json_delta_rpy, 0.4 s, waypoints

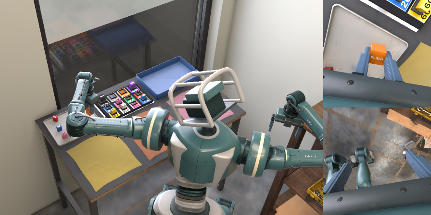R 327 -321 153, 0 0 -100, -1 -100 0, 110. L 227 618 80, 1 0 -100, -39 -92 -1, 27. Base. Camera -1021 -112 1493, 69 19 -70, 30 -95 3

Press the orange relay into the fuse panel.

{"right": {"position": {"x": 0.2, "y": 0.1, "z": -0.1}}, "left": {"position": {"x": 40.2, "y": -14.2, "z": 13.5}, "rotation": {"roll": -0.3, "pitch": 0.5, "yaw": 12.8}, "grip": 0.00}, "base": {"forward": 0.0, "left": -0.1, "turn_left": 0.0}}
